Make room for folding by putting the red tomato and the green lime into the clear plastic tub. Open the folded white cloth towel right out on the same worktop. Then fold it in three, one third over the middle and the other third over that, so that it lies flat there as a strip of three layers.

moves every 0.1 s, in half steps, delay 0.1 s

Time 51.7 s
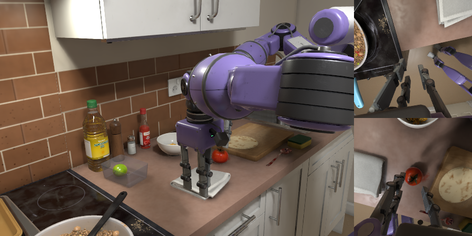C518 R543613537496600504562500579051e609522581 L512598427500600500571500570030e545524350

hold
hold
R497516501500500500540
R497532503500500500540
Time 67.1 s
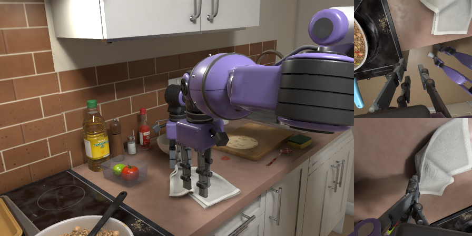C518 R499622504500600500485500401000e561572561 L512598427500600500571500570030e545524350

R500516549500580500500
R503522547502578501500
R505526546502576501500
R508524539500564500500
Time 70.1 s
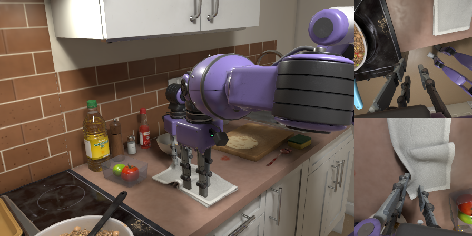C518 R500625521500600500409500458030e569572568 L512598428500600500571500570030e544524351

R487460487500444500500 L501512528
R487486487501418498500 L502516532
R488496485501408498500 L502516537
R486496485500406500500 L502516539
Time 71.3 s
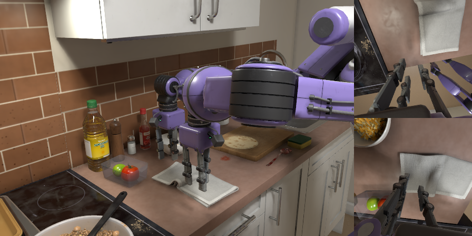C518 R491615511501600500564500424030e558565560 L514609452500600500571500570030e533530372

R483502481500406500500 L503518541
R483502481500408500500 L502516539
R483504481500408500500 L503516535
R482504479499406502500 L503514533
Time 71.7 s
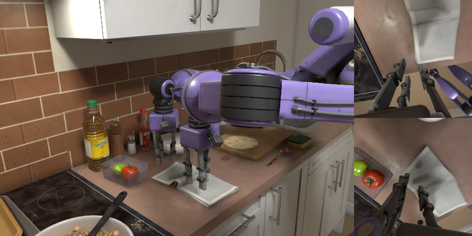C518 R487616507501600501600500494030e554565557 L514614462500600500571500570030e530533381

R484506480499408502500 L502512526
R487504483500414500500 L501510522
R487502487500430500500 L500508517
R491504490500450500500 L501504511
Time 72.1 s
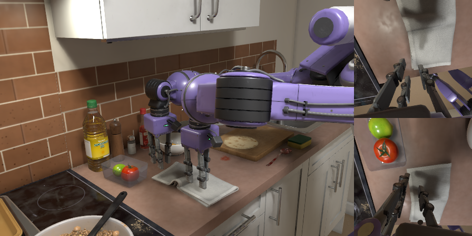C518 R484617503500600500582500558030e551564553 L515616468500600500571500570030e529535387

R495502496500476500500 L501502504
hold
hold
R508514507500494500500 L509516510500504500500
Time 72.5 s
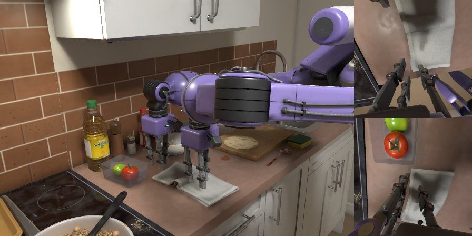C518 R483617502500600500571500570030e550563552 L515617469500600500571500570030e529535388

R516532514500486500500 L519534519500508500500
R519546519500482500500 L522548522500510500500
R517550519500482500500 L520550522500508500500e496524524
R511550512 L513550511500504500500e496522518
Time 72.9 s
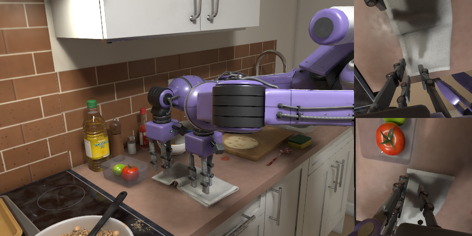C518 R485623505500600500565500576030e553566555 L518623472500600500575500566030e528539391

R504542506 L506542502
R499526497500506500500 L508526490502496501500
R496508494499514502500 L511508481502494501500
R496502492500518500500 L515504474501492498500
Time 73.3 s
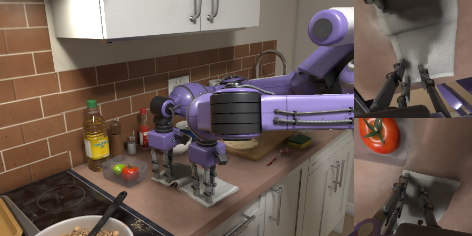C518 R487632506500600500563500578030e554570556 L520632473500600500575500566030e527544393

R495498490500518500500 L514498473499490497500
R494470487 L500472481
R495446484 L485446488500498500500
R496448475 L474448491
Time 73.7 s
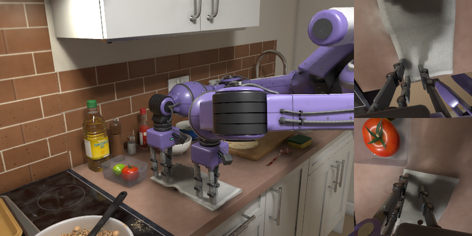C518 R485628503499600500571500570030e553569555 L522628468500600500571500570030e528542388

R496470469 L470468488
R496488480 L477488492
hold
hold
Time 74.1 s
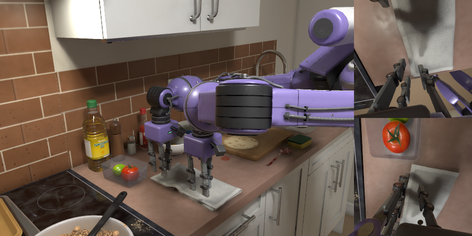C518 R485622499499600500571500570030e550566552 L517622466500600500571500570030e529538385

hold
R499514497498502499500 L500512500
R495530496 L500528500497500501500
R495540496497500501500 L502538501497500503500
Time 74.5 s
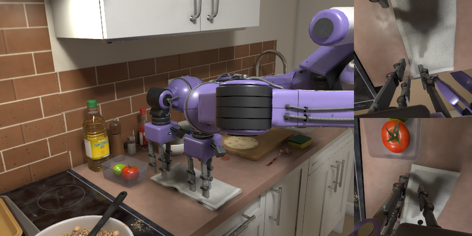C518 R485623499499600500572501570030e550567552 L517623466500600500571500570030e528538386

R494538498 L501536503
R498530499 L503530503
R501522498 L500522500
L500512500e500498506
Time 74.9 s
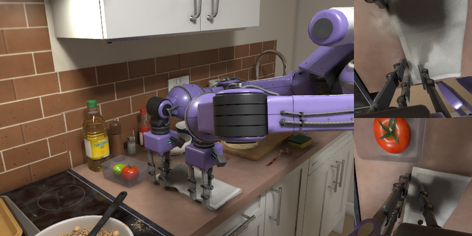C518 R484631498499600499572502570030e551571551 L517631466499600499571502570030e528543388

R500504500 Le501494504
hold
hold
hold
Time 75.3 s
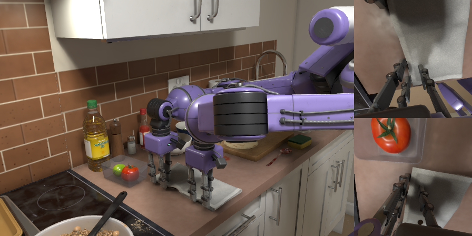C518 R484632498499600499572502570030e551571551 L517632466499600499571502570030e528542388

R503502503500500500490 L503502503500500500490
R508502507499500502490 L508502507500500500490
R509504510497500501490 L510502508500502500490
R509502510 L509500510
R506502508501500498490 L506502506497500501490
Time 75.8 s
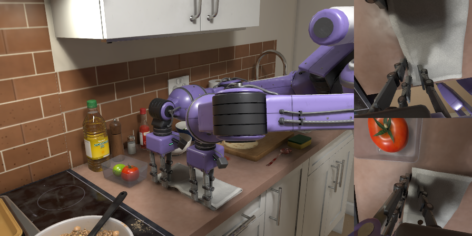C518 R485633499498600498571503570022e552571553 L519632467499600499572502570021e528543389

R504502506501500498490 L502502505500498500490
R501500503500500500491 L501500503500500500490
R500500500500500500495 L500500500500500500493
L500500500500500500495
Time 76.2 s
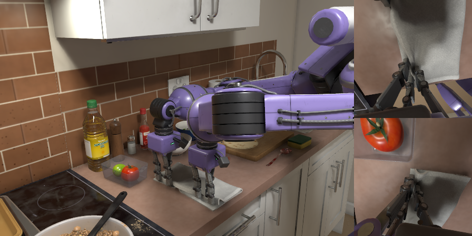C518 R486633500499600498572502570008e553571554 L520632469498600498572502570009e528543390

hold
hold
hold
R504480506 L505482504
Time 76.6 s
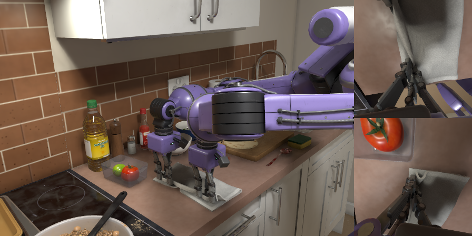C518 R486633500499600498572502570000e553571553 L520632469498600499572502570000e528543390

R513460513502500501500 L513460511501500498500
R524438523 L524438523
R535428533503500499500 L535428533503500497500
R547428548 L550430547
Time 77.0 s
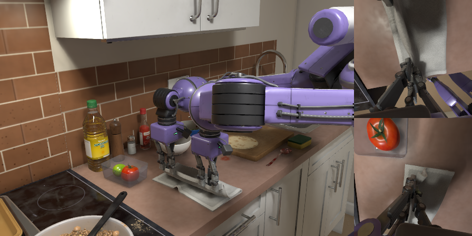C518 R490622504499600499572502570000e555567557 L523622472499600499572501570000e528538391

R558440558 L557442556
R566458567 L565458563
R571474571 L566474565e505478572
R575492572 L566492565
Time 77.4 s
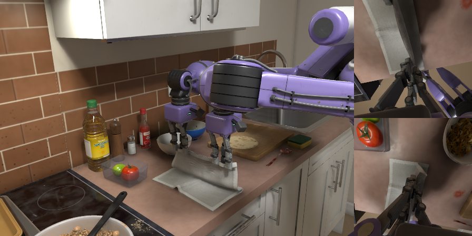C518 R501611515498600500571501570000e567557569 L535611483500600500572500570000e528532401

R575508572 L565508563
R569530570 L560528559500500500500
R563548564 L555548555
R555564555 L548564546
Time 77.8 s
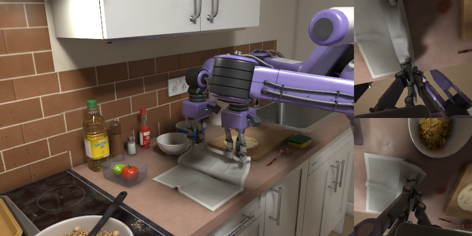C518 R517613530499600500571501570000e586548580 L549613497500600500571501570000e530531417

R546568545 L538570536
R531560532 L527562526
R517544519 L516546514
R506524506 L507524504
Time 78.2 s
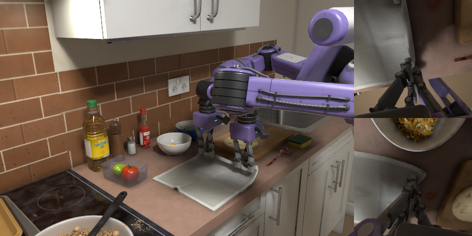C518 R527627540499600500571501570000e597543583 L558627506500600499571501570000e532540430

L502508501
R500500500
hold
R499500502500500500529 L500500500500500500529
hold
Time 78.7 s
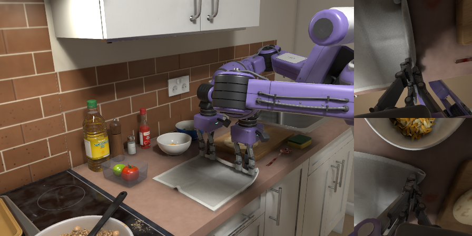C518 R528630541499600500571501570000e597543583 L559630507500600500571500570000e533542431

R500500500
hold
hold
L498500499
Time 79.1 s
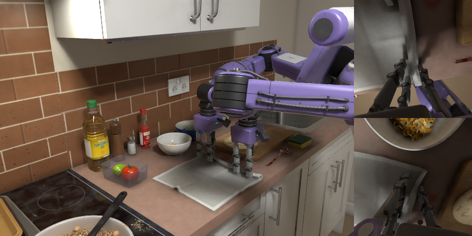C518 R528630541499600500571501570030e597543583 L559630507500600500571500570029e533542431

hold
hold
R500496500 L500498500
R503482503 L503482503
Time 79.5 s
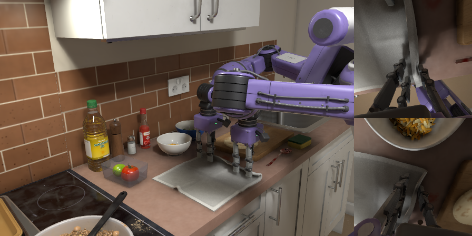C518 R528630541499600500571501570030e597543583 L559630506500600500571500570029e533542431

R503466503 L503464503
R492450491 L494450494
R477444475 L478446478e494462468
R454464455501502498500 L454466457e487470445
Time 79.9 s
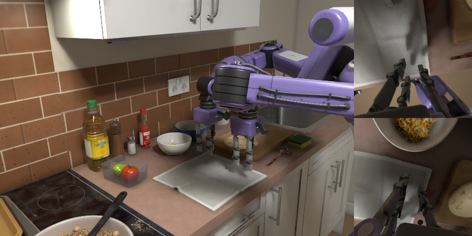C518 R528623541499600500571501570030e598540583 L558623506500600500571500570029e532538429

R437490438 L437492442
R430506432 L431504436
R428504433 L431502436500502500500
R432504432 L434502435
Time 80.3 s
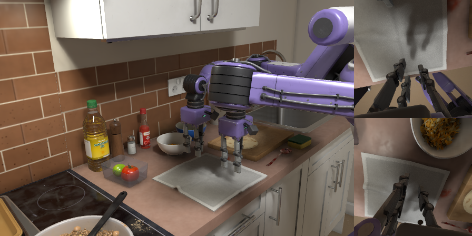C518 R513619527500600500572500569030e584552579 L544619493500600500572500570029e529535415

R433504430 L434504435
R432504432 L434504435
R432504432 L433504437
R434502435 L434504439
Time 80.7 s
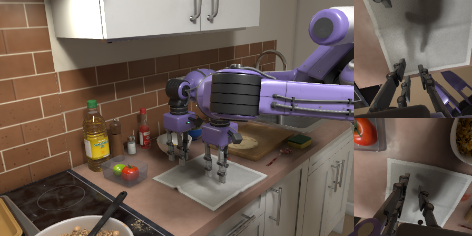C518 R498619512500600500572500569030e565562567 L529619479500600501572500569029e528536399

R440502441 L439502443
R453502452 L454502455
R469502468 L468502470e503496478
R484502484500502500500 L484500486
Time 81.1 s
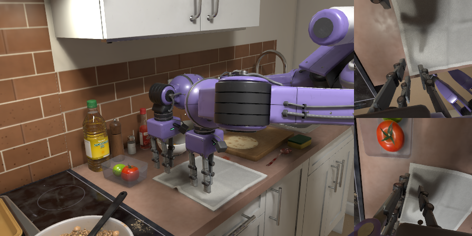C518 R487620501501600500572500569030e552566554 L518620468500600500572500569029e528537387

hold
hold
hold
R501518503499500502500 L500518500500502500500
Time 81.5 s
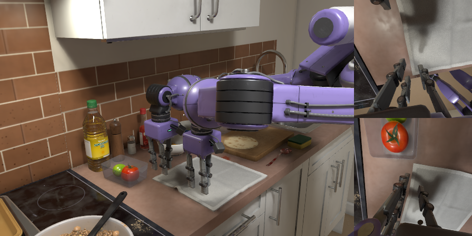C518 R485620499501600500573499569030e550567551 L516620466500600500572500569029e529536385

R502538505 L500538500
R502552505 L500552500498504499500
R501552503499502502500 L502552501
R502544501 L502544501500502500500
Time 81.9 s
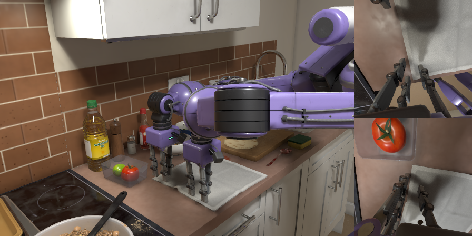C518 R486629500500600500573500568030e551570552 L516629466500600499574500567029e528540387

R503528503 L501530498
R502512501 L500514500
hold
R500506500
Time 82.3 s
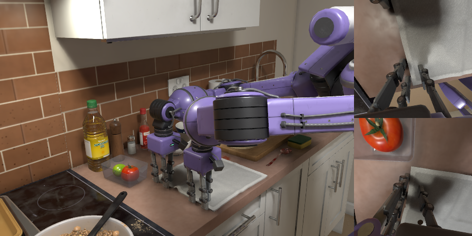C518 R486633500499600500573501568029e553572552 L516633466500600500574500567029e528544387

hold
R501506503500500500490 L500504500500500500490
R502506505500500500490 L503504503500500500490
R506506508500500500490 L506504506500500500490
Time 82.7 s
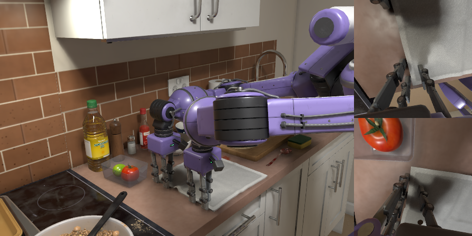C518 R486633500499600500573501568029e553572552 L517633466500600500574500567029e528544387

R509506510 L510504508
R509506510500500500490 L509504510
R508506507501500498490 L508504507498500499491
R504504506498500499493 L507502504498500499490
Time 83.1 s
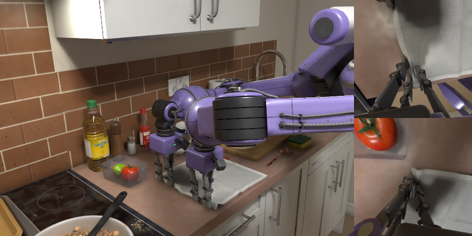C518 R488634502499600500573501568011e554572554 L518634468500600500574500567018e528544388

R503502503 L503502503500500500490
R502502501500500500495
L500502500500500500495
R500500500
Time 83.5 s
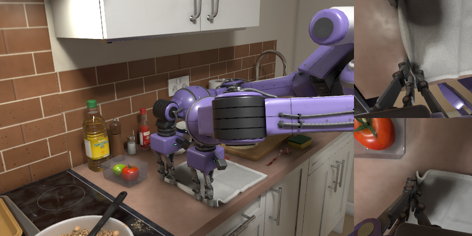C518 R489634502499600500573501568000e555572555 L519634468500600500574500567008e528545389

hold
hold
L501500498
L501500498
hold
